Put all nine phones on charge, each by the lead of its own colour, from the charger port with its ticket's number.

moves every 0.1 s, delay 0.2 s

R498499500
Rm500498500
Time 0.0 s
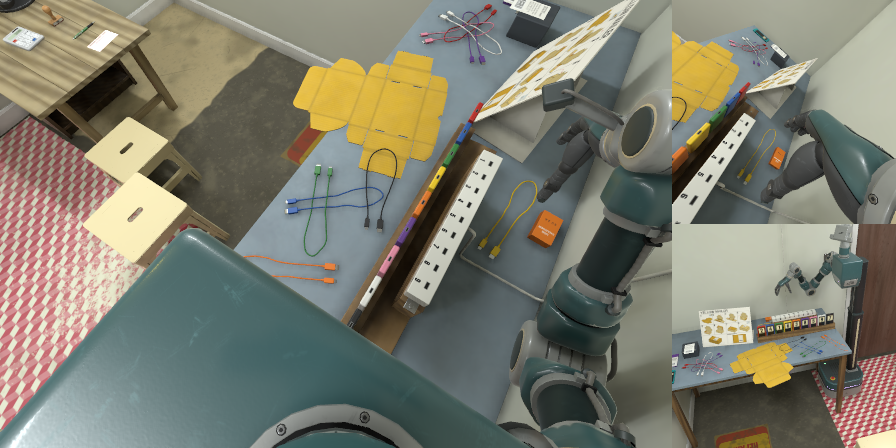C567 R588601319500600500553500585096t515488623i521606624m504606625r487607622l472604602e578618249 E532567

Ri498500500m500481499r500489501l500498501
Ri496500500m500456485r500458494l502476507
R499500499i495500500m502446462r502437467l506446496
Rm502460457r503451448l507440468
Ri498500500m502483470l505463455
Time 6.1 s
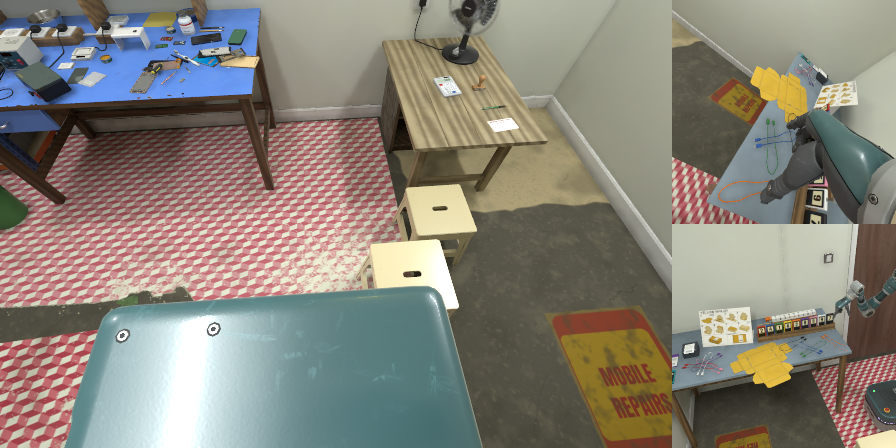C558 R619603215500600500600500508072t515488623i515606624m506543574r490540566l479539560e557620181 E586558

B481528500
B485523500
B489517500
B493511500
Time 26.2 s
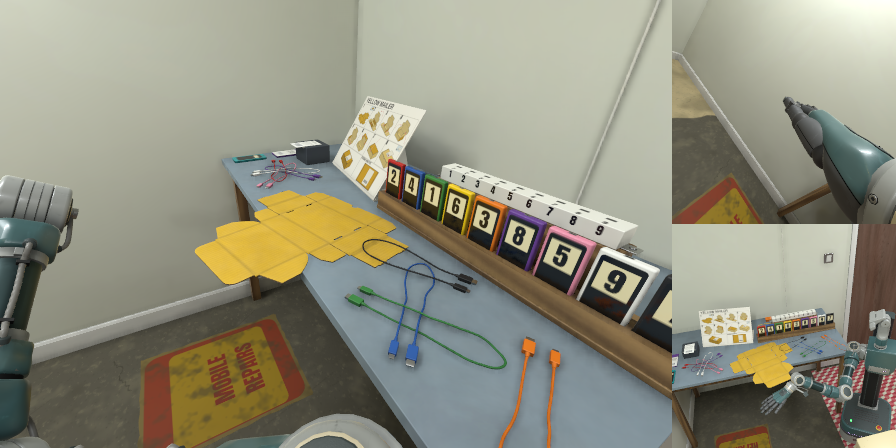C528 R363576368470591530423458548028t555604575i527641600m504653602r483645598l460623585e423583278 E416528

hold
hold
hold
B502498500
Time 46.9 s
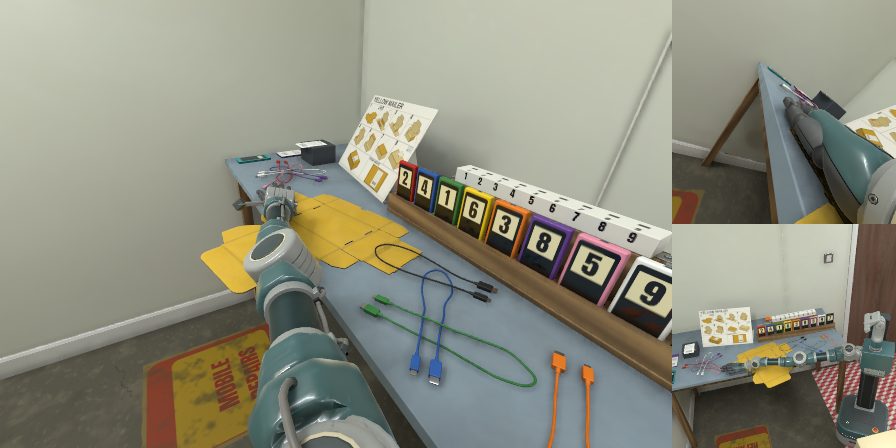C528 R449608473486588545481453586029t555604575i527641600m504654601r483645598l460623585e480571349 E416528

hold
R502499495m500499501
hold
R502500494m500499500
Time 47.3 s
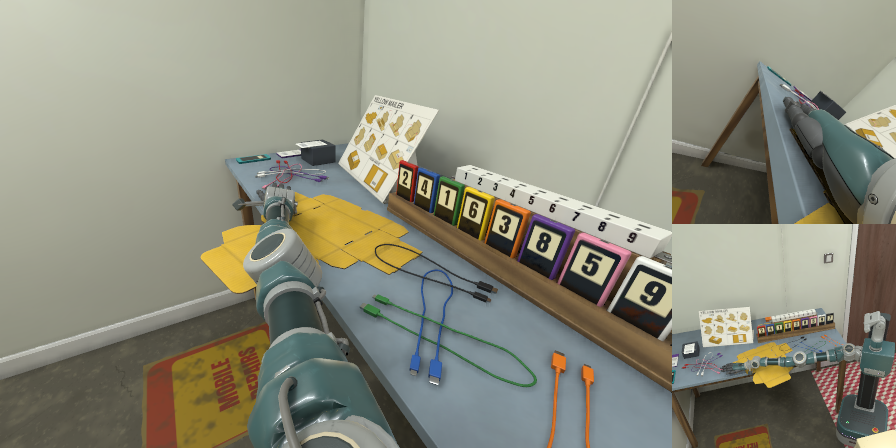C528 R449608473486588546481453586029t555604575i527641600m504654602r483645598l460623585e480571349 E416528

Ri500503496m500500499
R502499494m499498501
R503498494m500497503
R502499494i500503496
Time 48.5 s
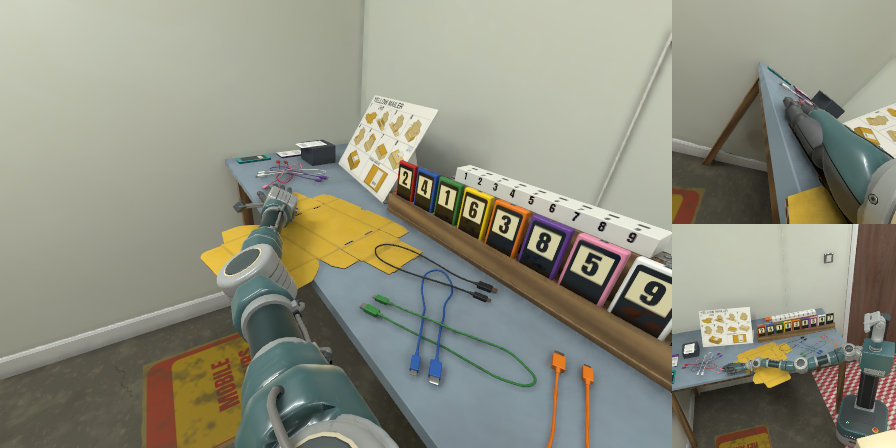C528 R450608470486588546481452586029t555604575i526642599m504653601r483645598l460623585e471576345 E416528

R503500494m500498503
hold
hold
hold
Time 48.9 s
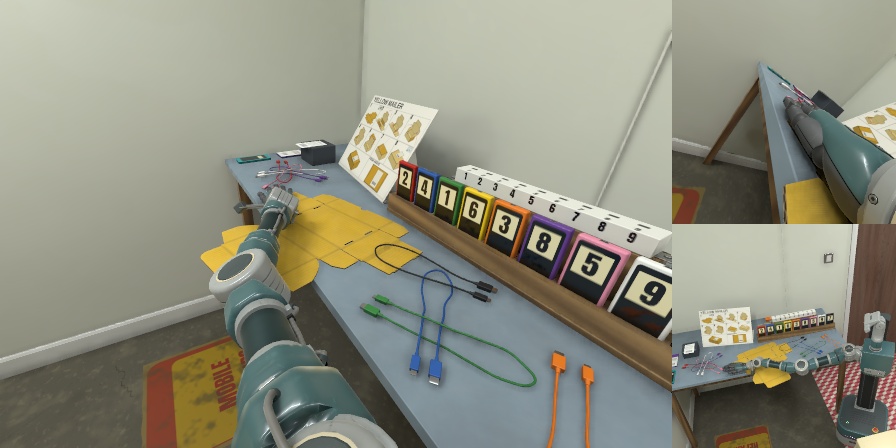C528 R451609468486588546481452586029t555604575i526642599m504654601r483645598l460623585e467577343 E416528

hold
R502496498500499500500
R502493498501499500500m500497504
R501491499
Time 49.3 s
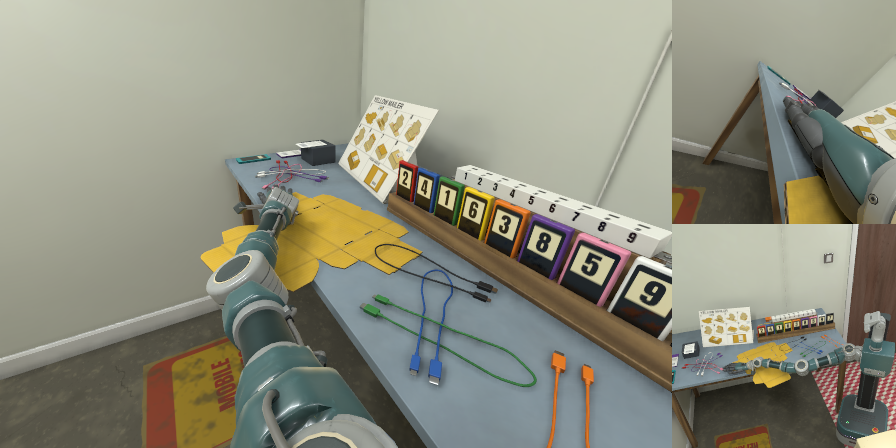C528 R451609468486588546481452586029t555604575i526642599m504654601r483645598l460623585e467577343 E416528

R498491499m500501500
R497492500m500502498
R495494500
R495497501m500502497
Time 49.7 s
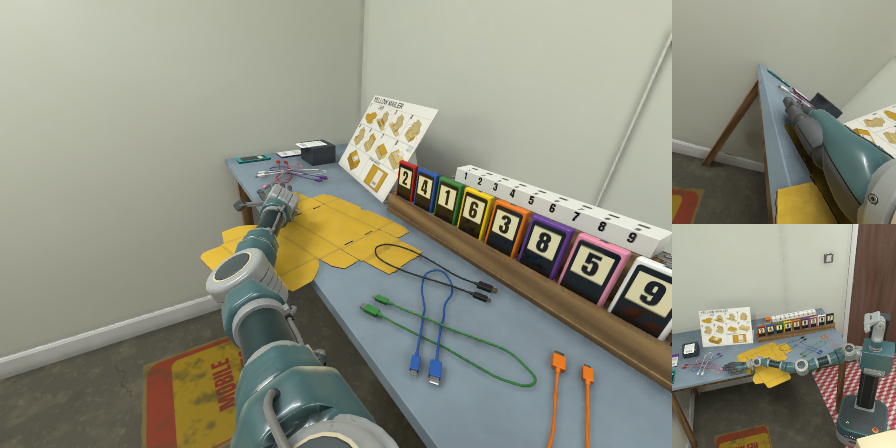C528 R450606469486588546480452585028t555604575i526642599m504653604r483645598l460623585e468576344 E416528

R495498501m500502498
R497499501m500503497
R497500500
R498500500m500502497
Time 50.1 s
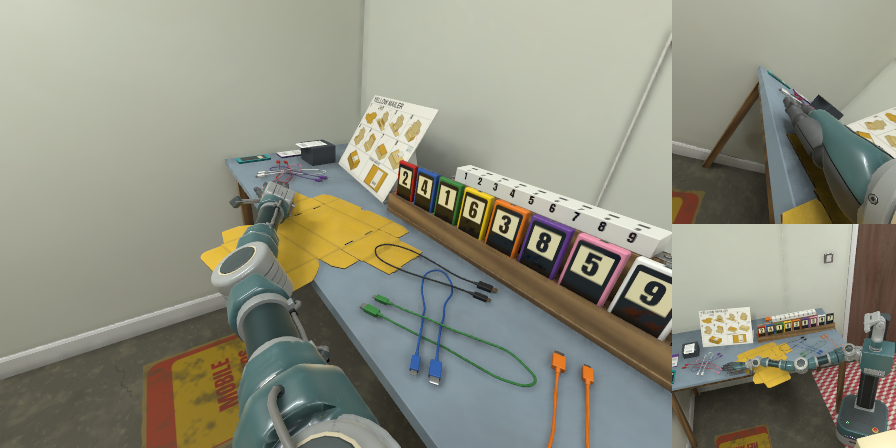C528 R448605470486588546481452585028t555604575i526642599m504652604r483645598l460623585e470574345 E416528

R499500499
R500501499m500502498
R501501499m500501498
Rm500502497
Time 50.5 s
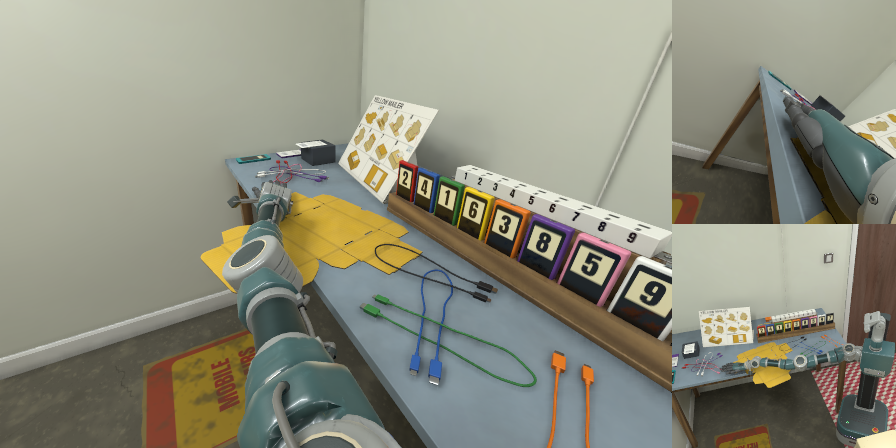C528 R446605471486588546481452585028t555604575i526642599m504653603r483645598l460623585e475572347 E416528

R501500497m500500499
Rm500499500
R502499496m500499501
hold
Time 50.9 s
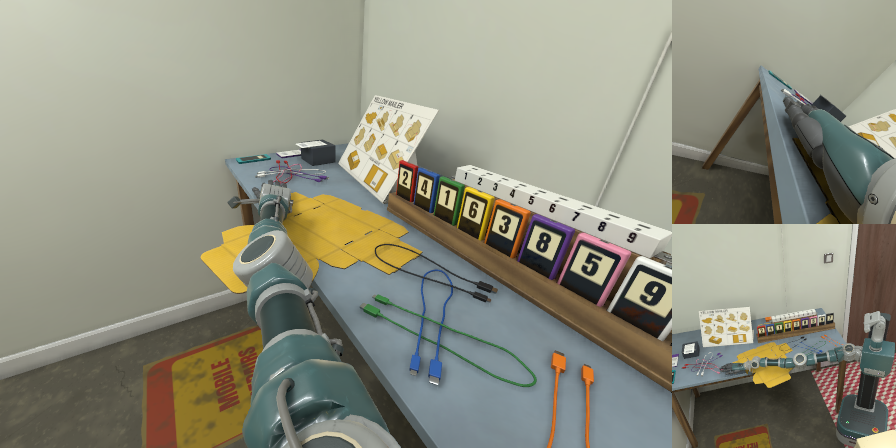C528 R446606472486588546481452585029t555604575i526642599m504654601r483645598l460623585e478571349 E416528

hold
Ri500502498
Ri500503496
R502499496i500502497
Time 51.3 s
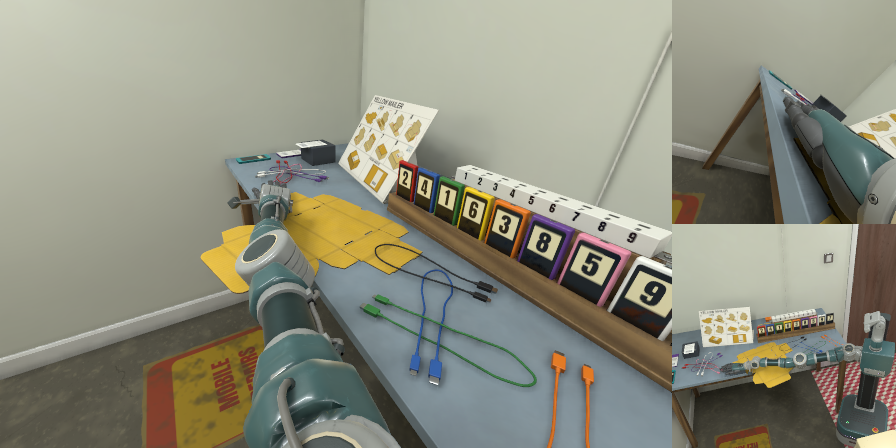C528 R446606472486588546481452585029t555604575i526642599m504653602r483645598l460623585e478571348 E416528

R503501496
R503502496i500499501
R503503496
R502503496
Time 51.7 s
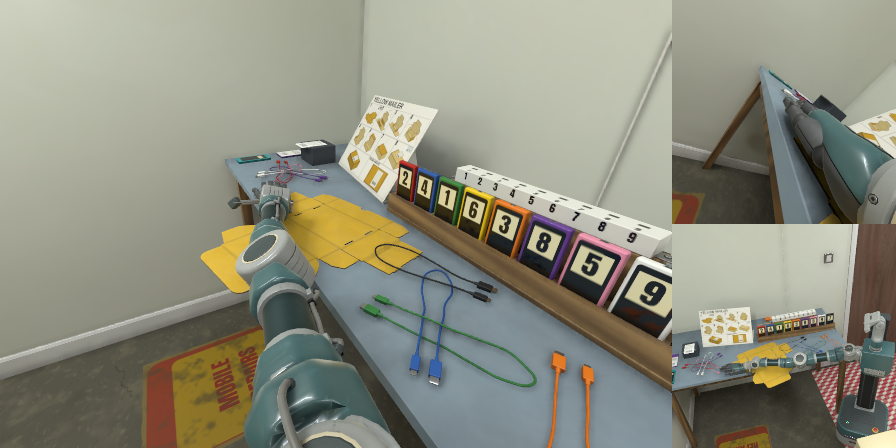C528 R446607472486588546481452585030t555604575i527644596m504653602r483645598l460623585e478571349 E416528

R502503496
R502502495
R502502495
hold
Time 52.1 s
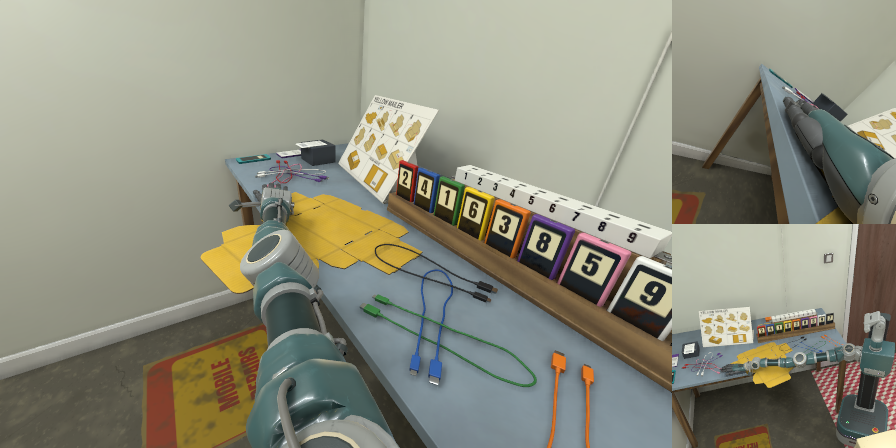C528 R447609472486587546481452585029t555604575i526643597m504653602r483645597l460623585e479572349 E416528

R501501496r500499500
Rr500499501
Rm499498502
R500500496500499501500m499498503r500499502
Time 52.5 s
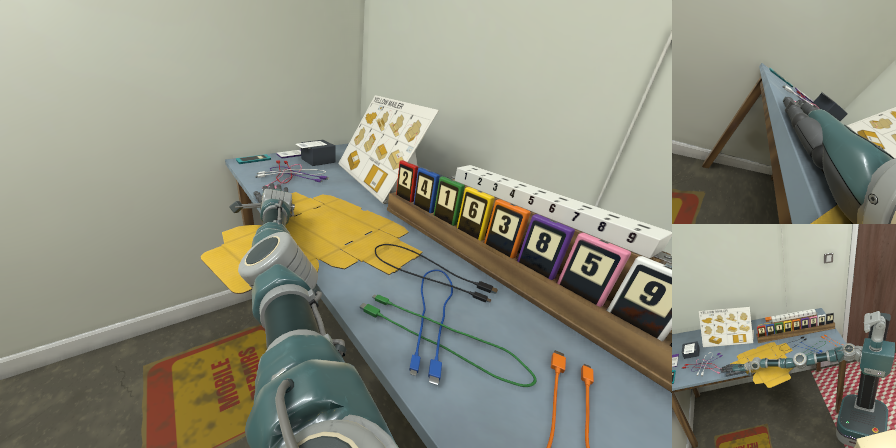C528 R447609472486588546481452585030t555604575i526643597m505655600r482645597l460623585e479572349 E416528

Rr500499501
hold
hold
R501500496
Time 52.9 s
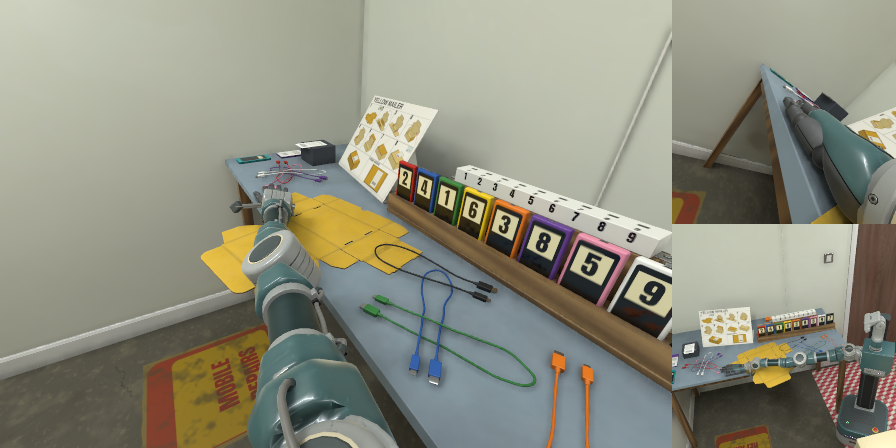C528 R447609472486588546480452585030t555604575i526643597m504655601r482645597l460623585e480572349 E416528

Rr501500501
R502500495
R502500494
R501500494500500500500r501500499
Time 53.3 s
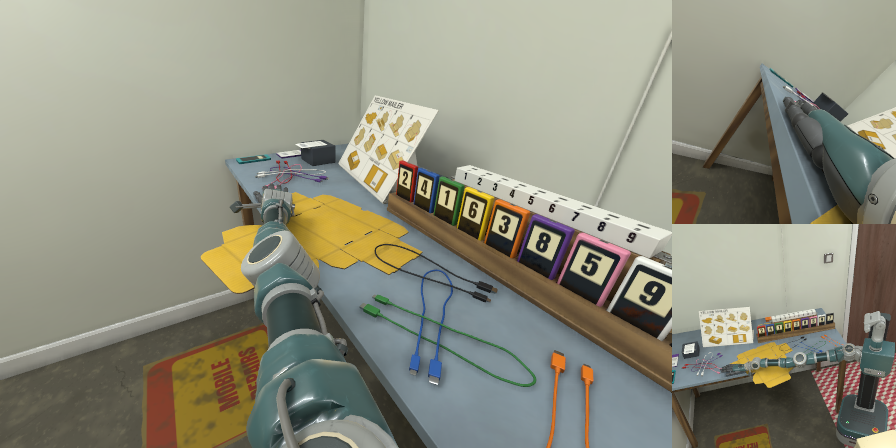C528 R447609472486588546480452585030t555604575i526643597m504655601r482645597l460623585e478573349 E416528

R501499495r501500500
R502499495499500500500r501500499
R503499494m499497503r501499500
R503499493r501500500
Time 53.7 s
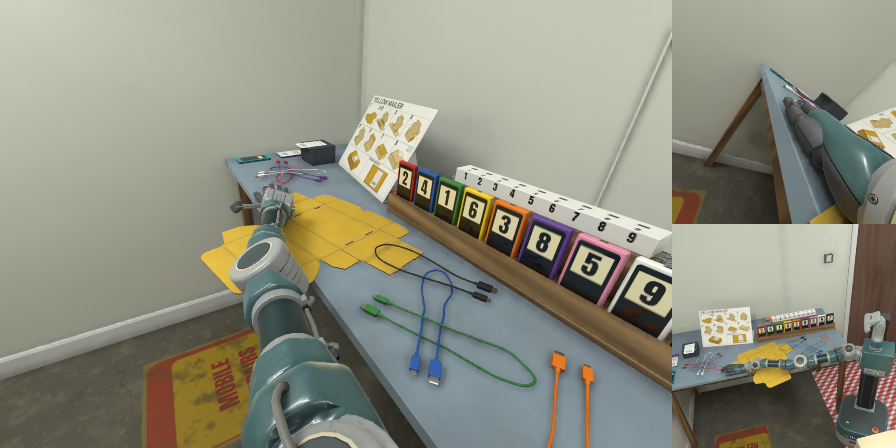C528 R447609471486588546480452586030t555604575i526643597m505655600r482645597l460623585e475574347 E416528

R502499493m499496504r501499501
R502499494m499495505
R502499494
R503499494499500500500r501499501
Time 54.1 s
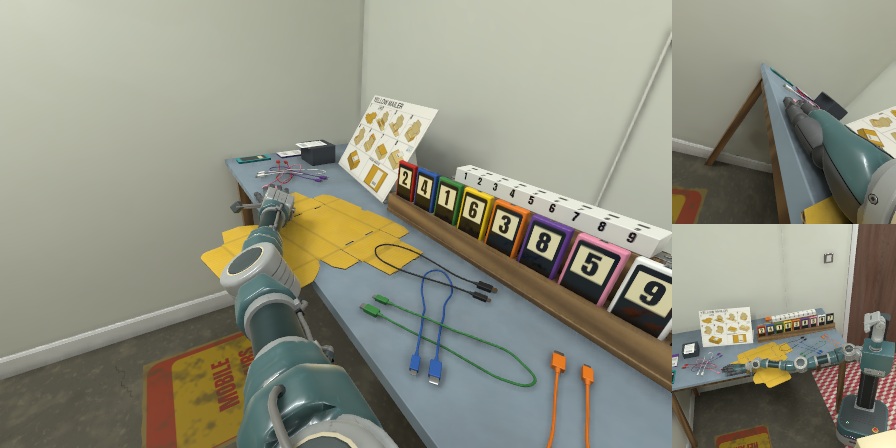C528 R447609470486588545480453586030t555604575i526643597m505655600r482645597l460623585e472576346 E416528

R503499494m499495505r501500501
R503499495e498497500
R502500495499500500500m498495506e499497500
Rm498496505r501500500
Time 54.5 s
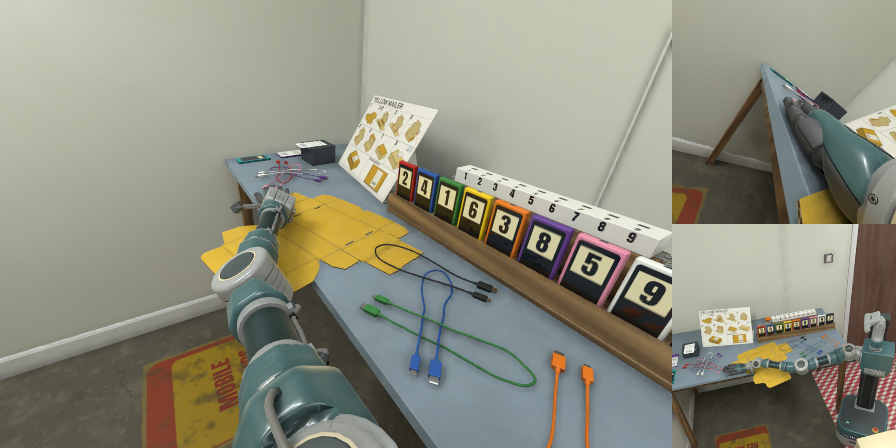C528 R448609468486588545480453586029t555604575i526643597m505653601r482645598l460623585e468576344 E416528

Rm498495506r501500499
Rm498495505
hold
R501499497r502499501
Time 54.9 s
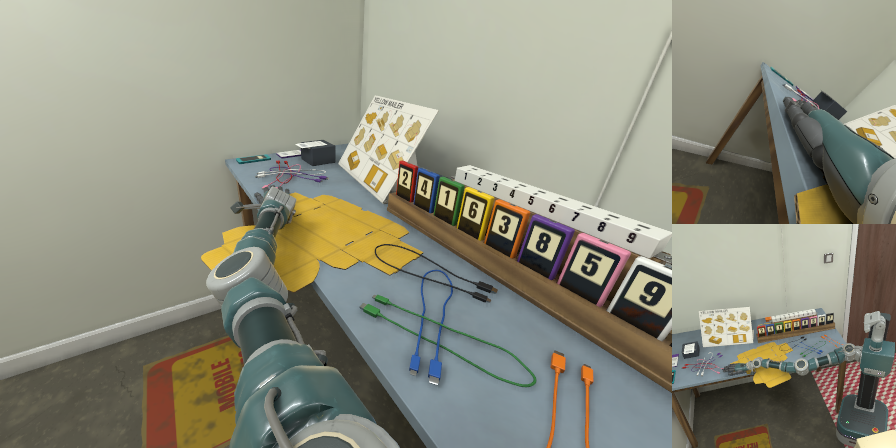C528 R448609468486588544480453586030t555604575i526643597m505654601r482645598l460623585e467576344 E416528

R502499496498500500500m498495506r502500501
R502499494
R502498492497501500500
R501497490496501501500
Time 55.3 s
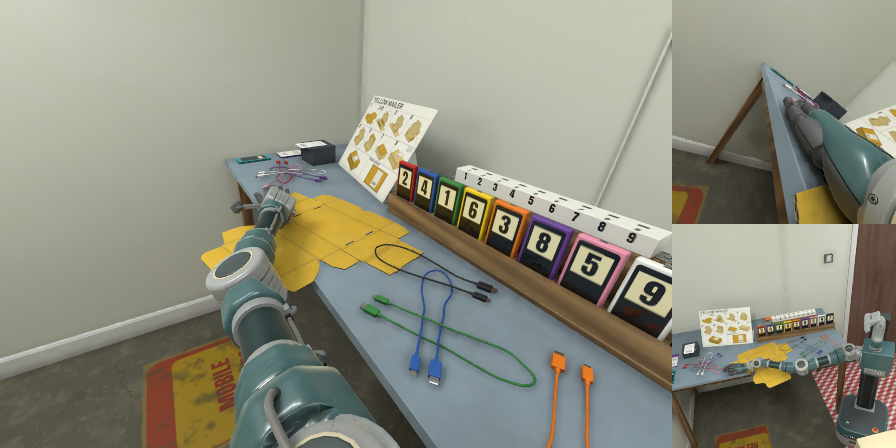C528 R448609468486589543480454587030t555604575i526643597m505654601r483645597l460623585e467576343 E416528

R502497490496500501500r501500499
R502497489496500501500
R502496489495501500500m498495505r501500500
R502496489495501500500m498495505r501499501
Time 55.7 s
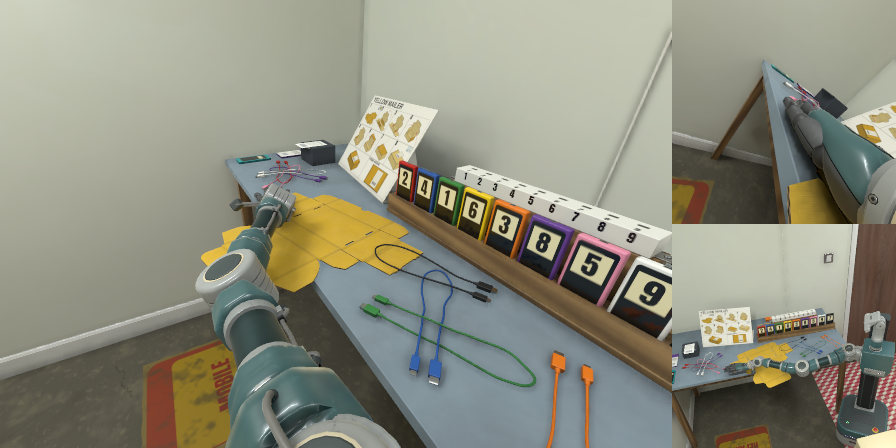C528 R449608464485590540481457588030t555604575i526643597m505654602r482645597l460623585e463576341 E416528

R503498489m498495505
R504499488
R503500488m498496504r502499502
R504500489r502498502
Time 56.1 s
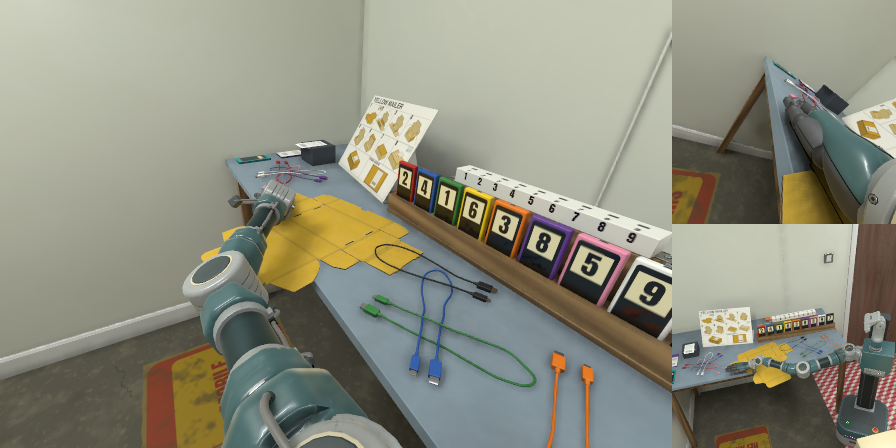C528 R450607461486592536482461590029t555604575i526643597m504652603r482645597l460623585e460576339 E416528

R503500489m498497503r502499502
R504500489
R503501490m498498502
R503500491
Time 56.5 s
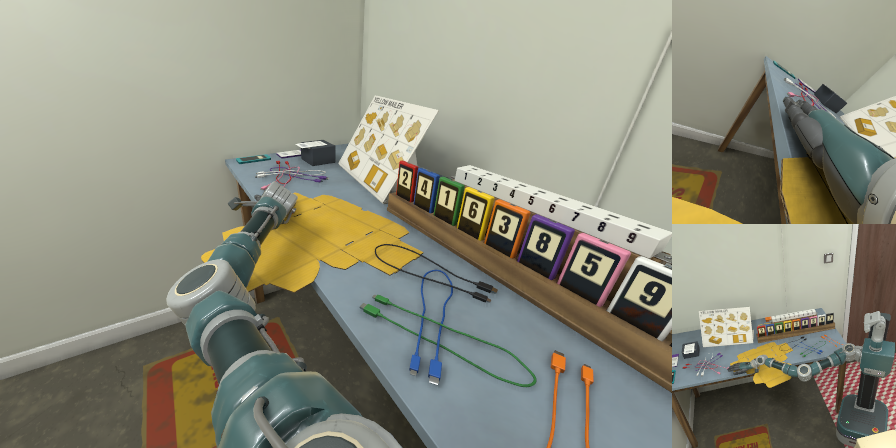C528 R451607456485592536482461590029t555604575i526643597m504652603r482645597l460623585e455578335 E416528

R503500491m498498502r502498502
R503500491m498498502r502498502
R503500492
R502500493r502499501
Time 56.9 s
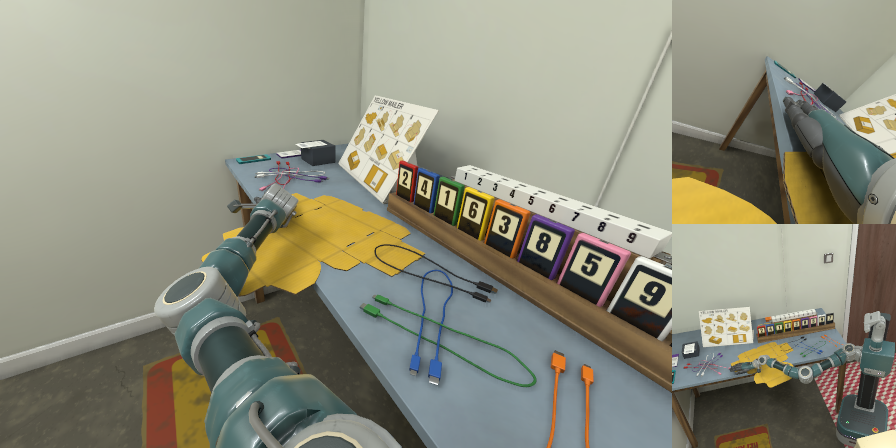C528 R452607453486592536481461590029t555604575i526643597m504652603r482645597l460623585e452579333 E416528

R502500495
Rm498499502r502498502
hold
hold
